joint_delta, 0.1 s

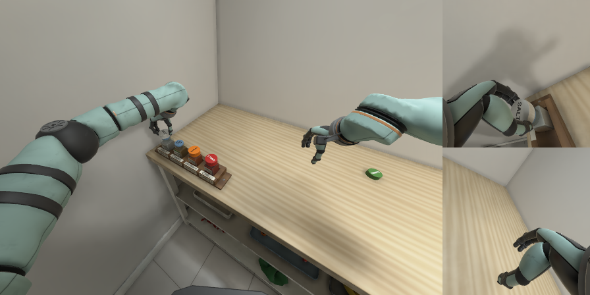R joints 123 85 -110 125 -126 66 -125, 495 -238 177, 0 0 -100, 100 0 0, 56, tips 13 5 104, 18 73 105, 3 73 105. L joints 92 43 -73 60 107 -134 163, 643 282 119, 0 0 -100, -13 -99 0, 39, tips 13 -12 104, 18 -64 105, 4 -63 105. Torso joints 224. Base. Camera 160 5 493, 73 5 -68, 6 -100 -1

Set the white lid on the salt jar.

R500500500500500500500499t500500500i500500500m500500500 L495499500500493507497485t501479496i500513498m500508498
